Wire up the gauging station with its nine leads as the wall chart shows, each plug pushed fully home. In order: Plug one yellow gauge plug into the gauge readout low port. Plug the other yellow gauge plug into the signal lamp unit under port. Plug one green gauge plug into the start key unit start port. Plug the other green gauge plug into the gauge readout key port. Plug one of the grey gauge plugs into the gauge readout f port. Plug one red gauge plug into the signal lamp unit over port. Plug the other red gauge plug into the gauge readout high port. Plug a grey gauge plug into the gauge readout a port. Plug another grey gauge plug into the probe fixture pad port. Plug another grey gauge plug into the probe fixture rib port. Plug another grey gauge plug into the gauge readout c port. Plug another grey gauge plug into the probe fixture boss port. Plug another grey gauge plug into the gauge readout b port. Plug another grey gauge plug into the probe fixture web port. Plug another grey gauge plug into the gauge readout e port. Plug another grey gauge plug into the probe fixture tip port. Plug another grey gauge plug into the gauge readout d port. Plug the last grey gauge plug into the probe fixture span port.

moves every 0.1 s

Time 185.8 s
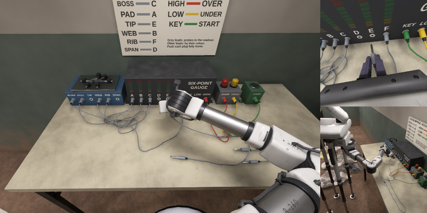C544 R512624377490575566599500514012e588584286 E520544

R499510518500510500500
R500509512500505500500
hold
R500500501
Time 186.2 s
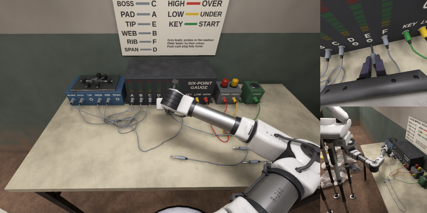C544 R512628383499575566600500501012e585586292 E520544

hold
R500500500
hold
R500500503
R498499508
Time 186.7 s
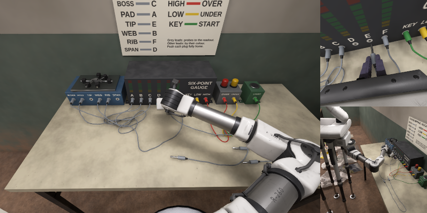C544 R512628384499575566600500501012e584586292 E520544

R498499511499500500500
R499499511
R500499510
R500500511
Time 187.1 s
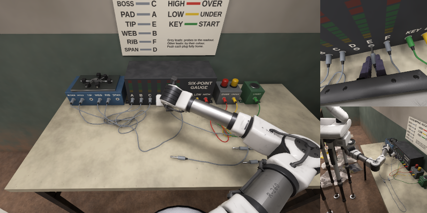C544 R511628388499576565600500501012e582586295 E520544

R500500513
R500500514
R500500515
R500501516
